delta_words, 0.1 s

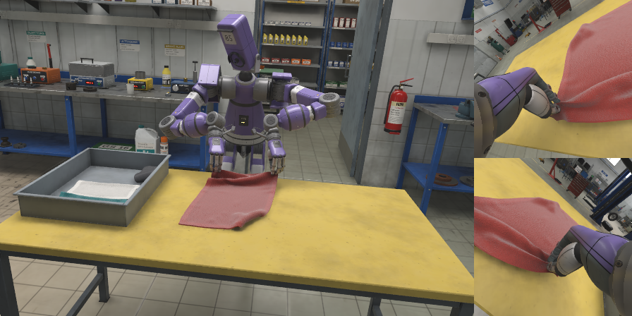R -52 589 1510, 0 100 -4, 7 -4 -100, 0, tips 14 38 124, 19 52 125, 5 52 126, -12 47 122. L 193 590 1513, 1 100 -5, -29 5 96, 0, tips 16 -37 124, 23 -52 126, 5 -51 126, -13 -47 122. Base. Camera 1453, 2 33 94, 100 -5 0

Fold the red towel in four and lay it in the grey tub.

R up 10 tipaway 0t505527488i501485494m500491495r500500500 L right 0t502470487i496520491m500509496r500500500
